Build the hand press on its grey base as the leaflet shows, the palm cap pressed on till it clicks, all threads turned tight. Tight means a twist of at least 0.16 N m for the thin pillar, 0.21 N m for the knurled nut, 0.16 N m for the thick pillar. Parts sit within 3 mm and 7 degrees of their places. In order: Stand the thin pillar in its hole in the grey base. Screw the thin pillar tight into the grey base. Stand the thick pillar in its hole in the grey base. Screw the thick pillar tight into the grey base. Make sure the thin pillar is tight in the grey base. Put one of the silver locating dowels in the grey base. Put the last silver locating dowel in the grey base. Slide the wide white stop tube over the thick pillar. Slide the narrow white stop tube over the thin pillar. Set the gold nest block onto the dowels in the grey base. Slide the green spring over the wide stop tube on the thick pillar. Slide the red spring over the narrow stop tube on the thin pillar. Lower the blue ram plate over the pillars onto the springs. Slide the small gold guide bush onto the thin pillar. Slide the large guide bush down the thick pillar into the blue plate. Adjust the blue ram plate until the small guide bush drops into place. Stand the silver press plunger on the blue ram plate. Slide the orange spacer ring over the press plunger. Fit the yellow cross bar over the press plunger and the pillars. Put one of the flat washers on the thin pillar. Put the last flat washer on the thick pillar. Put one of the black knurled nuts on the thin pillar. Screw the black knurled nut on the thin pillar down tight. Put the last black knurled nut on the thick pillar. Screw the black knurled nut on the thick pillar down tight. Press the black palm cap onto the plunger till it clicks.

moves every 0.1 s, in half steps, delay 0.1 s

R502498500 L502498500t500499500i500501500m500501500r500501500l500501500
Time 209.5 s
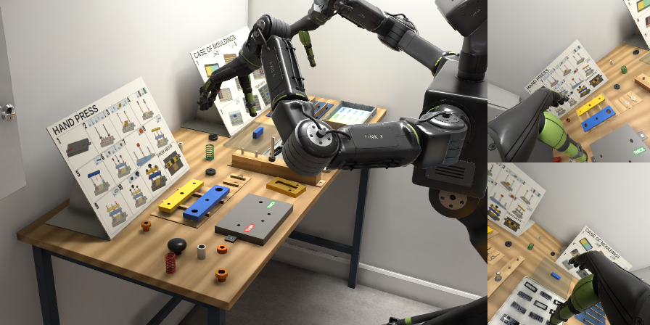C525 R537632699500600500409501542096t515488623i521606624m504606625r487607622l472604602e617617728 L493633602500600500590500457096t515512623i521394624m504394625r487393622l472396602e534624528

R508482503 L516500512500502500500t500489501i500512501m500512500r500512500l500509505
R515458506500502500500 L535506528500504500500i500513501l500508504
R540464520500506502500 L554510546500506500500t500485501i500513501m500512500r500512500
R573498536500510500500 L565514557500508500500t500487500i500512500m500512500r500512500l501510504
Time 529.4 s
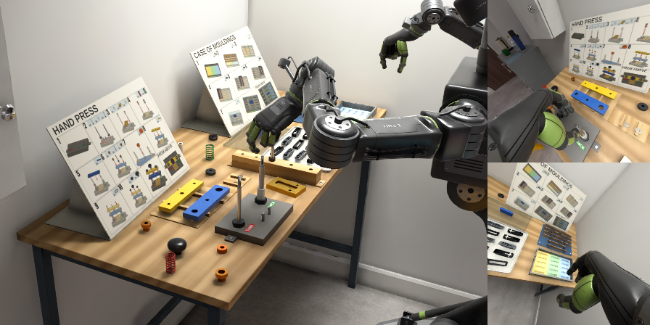C525 R620649745500600499430501572026t515518625i515576626m507544574r490540566l479539560e706634736 L514661612486596524583498556031t516476624i524431625m506430625r490460566l479461559e546625539

hold
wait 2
B501499500
B502498500
B503497500
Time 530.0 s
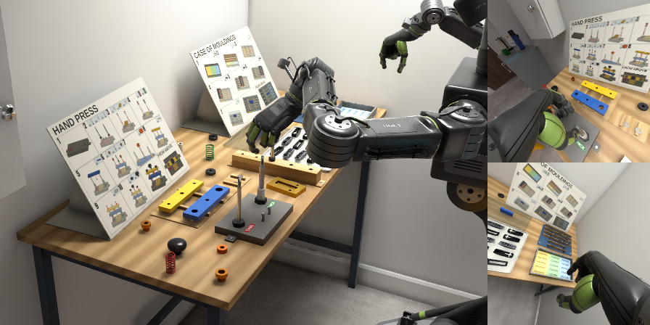C525 R620648745500600499430500572026t515518625i515576626m507544574r490540566l479539560e706634737 L514661612486596524582498557031t516476624i524431625m506430625r490460566l479461559e546625539

B504496500
B504496500
B505496500
B505495500
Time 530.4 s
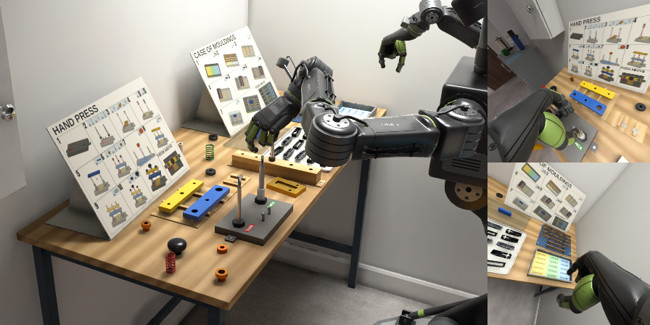C525 R619649748500600499430501572026t515518625i515576626m507544574r490540566l479539560e705634739 L513661614486596524582498556031t516476624i524431625m506430625r490460566l479461559e545625541

B506494500
B506494500
B507494500
B507493500
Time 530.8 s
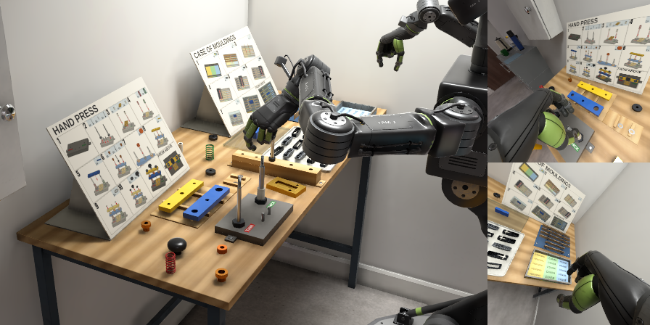C525 R618649751500600499430501572026t515518625i515576626m507544574r490540566l479539560e704634742 L512661617486596524582498556031t516476624i524431625m506430625r490460566l479461559e543625545

B507493500
B507493500
B508493500
B508492500
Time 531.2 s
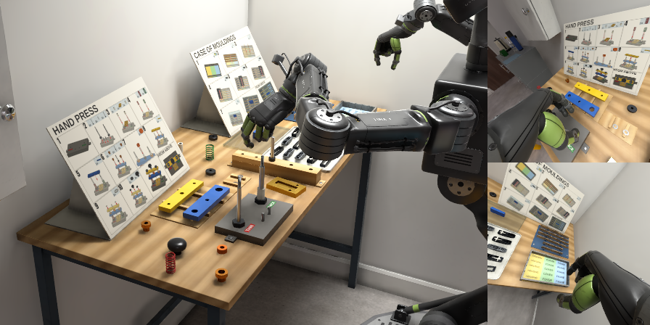C525 R616649755500600499430501572026t515518625i515576626m507544574r490540566l479539560e702634746 L510661621486596524582498556031t516476624i524431625m506430625r490460566l479461559e542625549

B508492500
B508492500
B508493500
B507493500
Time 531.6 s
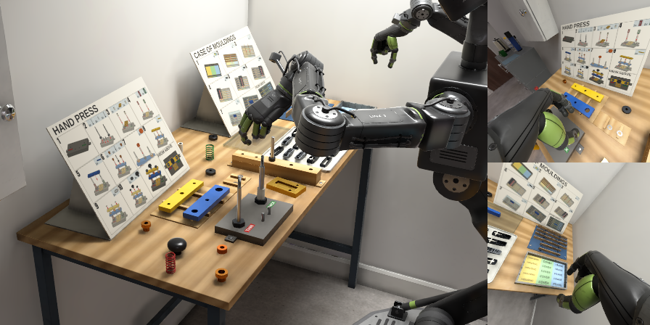C525 R615649760500600499430501572026t515518625i515576626m507544574r490540566l479539560e701634751 L509661626486596524582498556031t516476624i524431625m506430625r490460566l479461559e540625553

B507493500
B507493500
B507493500
B506494500
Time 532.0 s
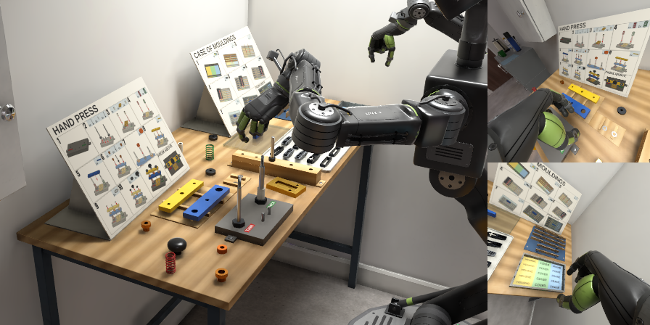C525 R613649763500600499430501572026t515518625i515576626m507544574r490540566l479539560e699634755 L507661630486596524582498556031t516476624i524431625m506430625r490460566l479461559e539625557

B506494500
B505495500
B505495500
B504496500
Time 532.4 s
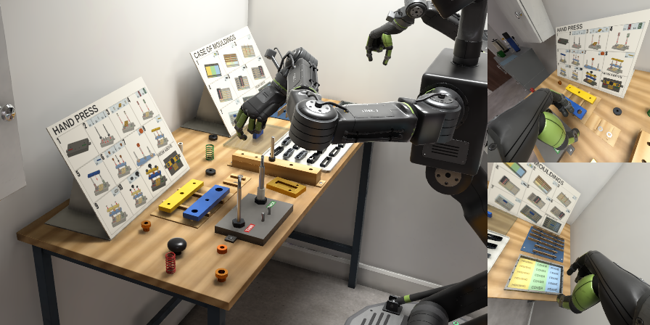C525 R612649767500600499430501572026t515518625i515576626m507544574r490540566l479539560e698634758 L506661633486596524582498556031t516476624i524431625m506430625r490460566l479461559e538625560

B504497500
B503497500
B502498500
B502498500
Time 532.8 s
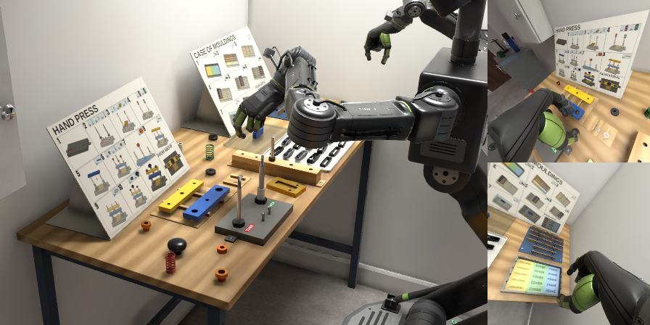C525 R611649769500600499430501572026t515518625i515576626m507544574r490540566l479539560e698634760 L505661635486596524582498556031t516476624i524431625m506430625r490460566l479461559e537625562

hold
hold
hold
hold
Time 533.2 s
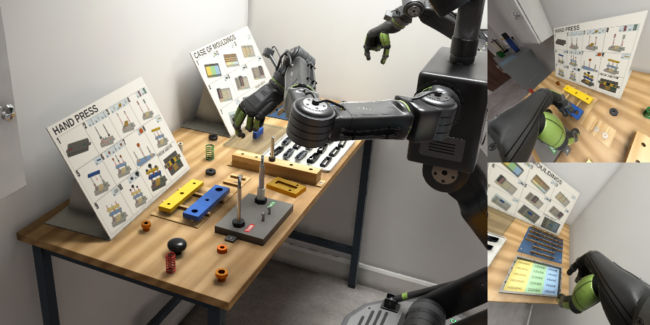C525 R611649769500600499430501572026t515518625i515576626m507544574r490540566l479539560e697634760 L505661636486596524582498556031t516476624i524431625m506430625r490460566l479461559e537625562

hold
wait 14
B503503500
B511511500
B522521500
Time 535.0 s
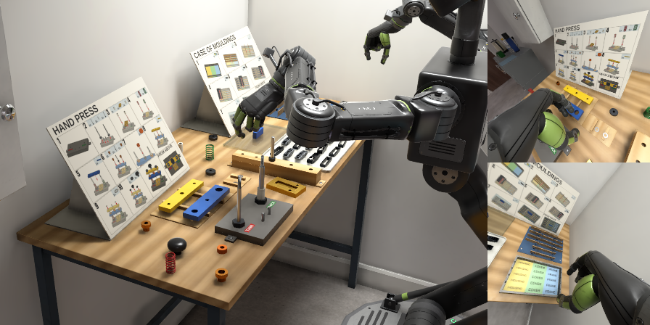C525 R611649769500600499430500572026t515518625i515576626m507544574r490540566l479539560e695634759 L505661635485596524582498557031t516476624i524431625m506430625r490460566l479461559e534625562

B531529501
B533531501
B528527501
B516516500
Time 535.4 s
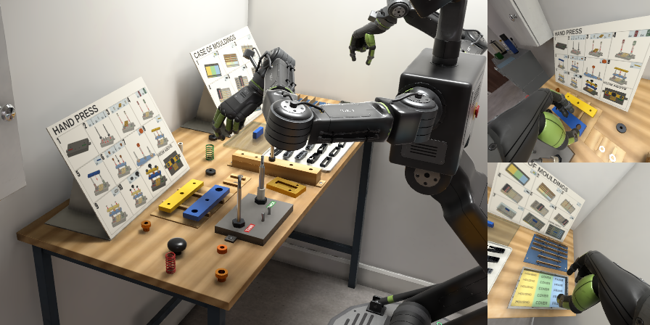C525 R592648763501600499430501571026t515518625i515576626m507544574r490540566l479539560e678634754 L486662629486596524582497557031t516476624i524431625m506430625r490460566l479461559e518625556

hold
hold
hold
hold
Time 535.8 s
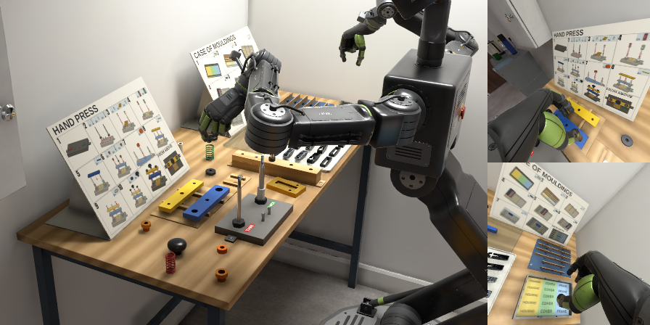C525 R592648762499600499430500572026t515518625i515576626m507544574r490540566l479539560e677634753 L486660629485596524583498556031t516476624i524431625m506430625r490460566l479460559e516625555

hold
hold
hold
hold
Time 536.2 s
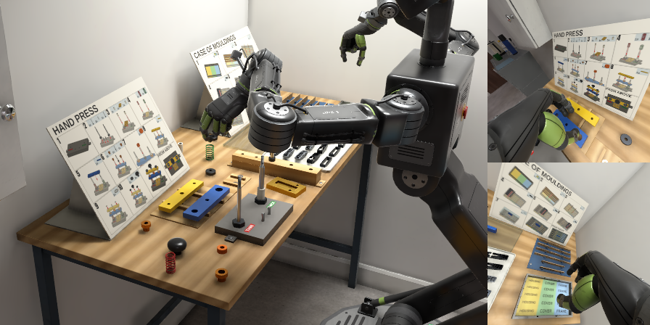C525 R590649762500600499430501571026t515518625i515576626m507544574r490540566l479539560e676634753 L484661628486596524582498557031t516476624i524431625m506430625r490460566l479460559e516625555

hold
hold
L494508525500510500500m500501500
L487520555501522502500t500495499i500502500m500503499r500499498l500500498
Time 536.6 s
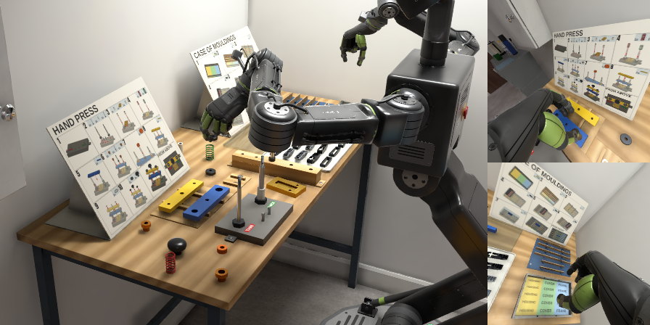C525 R590649762500600499430501571026t515518625i515576626m507544574r490540566l479539560e676634753 L485661629486596524583498556031t516476624i524431625m506430625r490460566l479460559e516625557

L482530582504532503500t499500500i500499500m500501500r500499500l500501500
L479534594504538503500t500496500i500502500m500502500r500500499l500500499
L478534602504542503500t500501500i499500500m500500501r500500501l500500501
L478534602504542503500t500496500i500503500m500502500r500500499l500500499e487514555
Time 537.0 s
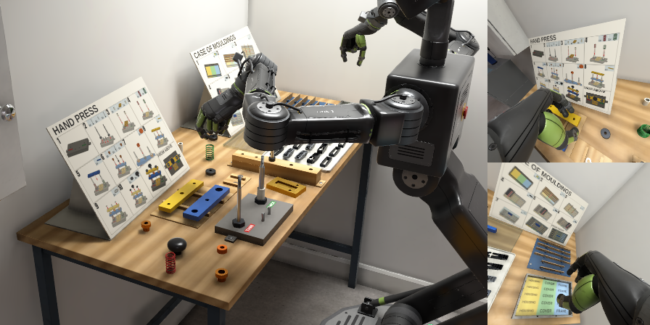C525 R590649762500600499430501572026t515518625i515576626m507544574r490540566l479539560e676634753 L481668647491596528594498534027t515474624i524432625m506432625r490460565l479461559e512629567

L480536601504542503500t500502501i500499500m500498500r500500501l500500501e488516554
L478534602506542504500e491516555
L478536602505540502500m500498500
L473534600505540502500
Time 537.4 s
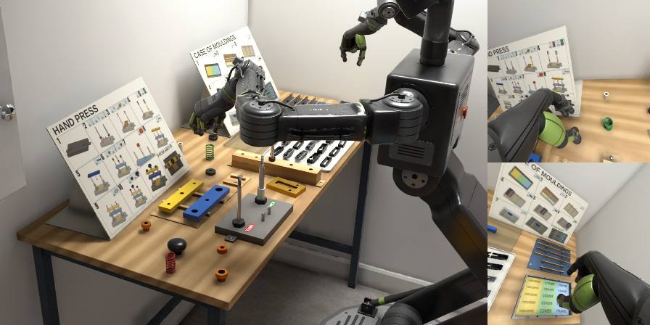C525 R590649762500600499430501572026t515518625i515576626m507544574r490540566l479539560e676634753 L477676670500595532600499504029t515475624i524431625m506431625r490460566l478461559e510632580

L457534591505534502500
L441536580504524503500
L422534564504512503500
L415532550
